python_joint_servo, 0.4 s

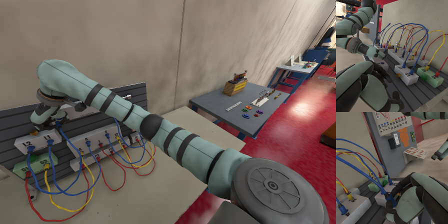R joints 83 11 -26 70 93 -113 -11, 565 58 357, 43 -13 -89, -6 98 -17, 3, tips 14 28 91, 15 47 92, 5 38 52. L joints 66 42 1 95 124 -139 -10, 544 247 425, 57 14 -81, 0 99 17, 12, tips 14 -22 91, 14 -57 92, 6 -36 62. Torso joints 290. Base. Head -38 31. Camera 107 -54 637, 64 -52 -57, -61 -79 5
right.servo_j([1.449, 0.200, -0.449, 1.229, 1.624, -1.965, -0.184])
right.gripper.move(0.003)
right.move_thumb(0.014, 0.028, 0.091)
right.move_index(0.015, 0.047, 0.092)
right.move_middle(0.005, 0.038, 0.052)
left.servo_j([1.146, 0.736, 0.020, 1.651, 2.158, -2.432, -0.182])
left.gripper.move(0.012)
left.move_thumb(0.014, -0.022, 0.091)
left.move_index(0.014, -0.057, 0.092)
left.move_middle(0.006, -0.036, 0.062)
torso.move(0.290)
base.move(0.000, 0.000, 0.000)
head.move(-0.656, 0.541)

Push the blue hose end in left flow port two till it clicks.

right.servo_j([1.518, 0.212, -0.504, 1.092, 1.660, -1.908, -0.137])
right.gripper.move(0.000)
right.move_thumb(0.016, 0.037, 0.087)
right.move_index(0.017, 0.037, 0.086)
left.servo_j([1.145, 0.735, 0.020, 1.650, 2.157, -2.432, -0.182])
